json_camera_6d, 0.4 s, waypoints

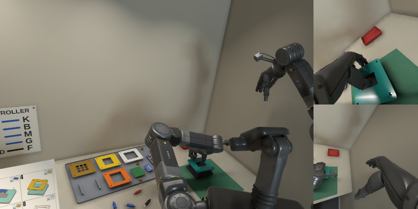R 466 -48 1008, -10 91 40, 14 -38 91, 96, tips 15 -12 123, 21 106 124, 4 106 125, -13 107 122, -28 104 102. L 222 314 1255, -12 89 44, 45 44 -78, 43, tips 15 -18 124, 23 -76 125, 6 -76 125, -10 -41 66, -21 -39 59. Base. Camera 1599, 10 -91 -39
{"right": {"position": [0.466, -0.048, 1.008], "rotation": [-0.985, -0.149, 0.090, 0.141, -0.381, 0.914], "gripper": 0.096, "thumb": [0.015, -0.012, 0.123], "index": [0.021, 0.106, 0.124], "middle": [0.004, 0.106, 0.125], "ring": [-0.013, 0.107, 0.122], "little": [-0.028, 0.104, 0.102]}, "left": {"position": [0.222, 0.314, 1.255], "rotation": [0.886, -0.101, 0.452, 0.447, 0.443, -0.777], "gripper": 0.043, "thumb": [0.015, -0.018, 0.124], "index": [0.023, -0.076, 0.125], "middle": [0.006, -0.076, 0.125], "ring": [-0.010, -0.041, 0.066], "little": [-0.021, -0.039, 0.059]}, "base": [0.000, 0.000, 0.000]}

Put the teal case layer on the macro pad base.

{"right": {"position": [0.466, -0.048, 1.008], "rotation": [-0.985, -0.149, 0.091, 0.141, -0.380, 0.914], "gripper": 0.096, "thumb": [0.015, -0.012, 0.123], "index": [0.021, 0.106, 0.124], "middle": [0.004, 0.106, 0.125], "ring": [-0.013, 0.107, 0.122], "little": [-0.028, 0.104, 0.102]}, "left": {"position": [0.225, 0.285, 1.245], "rotation": [0.904, -0.077, 0.421, 0.414, 0.406, -0.815], "gripper": 0.043, "thumb": [0.015, -0.018, 0.124], "index": [0.023, -0.076, 0.125], "middle": [0.006, -0.075, 0.125], "ring": [-0.010, -0.041, 0.065], "little": [-0.021, -0.039, 0.059]}, "base": [0.000, 0.000, 0.000]}
